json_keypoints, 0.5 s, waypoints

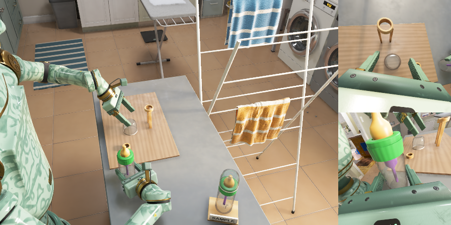R 400 10 46, -34 91 -22, 94 35 0, 55. L 455 239 90, 56 -21 -80, -34 -94 0, 80. Base. Camera 348 -694 899, 22 73 -65, 96 -27 1
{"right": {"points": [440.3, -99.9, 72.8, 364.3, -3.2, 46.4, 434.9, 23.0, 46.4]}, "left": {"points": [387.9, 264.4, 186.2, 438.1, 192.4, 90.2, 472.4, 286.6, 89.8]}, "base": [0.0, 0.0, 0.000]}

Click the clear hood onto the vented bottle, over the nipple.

{"right": {"points": [440.6, -99.8, 72.1, 368.7, -1.8, 45.0, 431.6, 21.4, 45.0]}, "left": {"points": [387.2, 263.4, 127.8, 437.1, 191.5, 31.6, 471.7, 285.6, 31.4]}, "base": [0.0, 0.1, 0.000]}
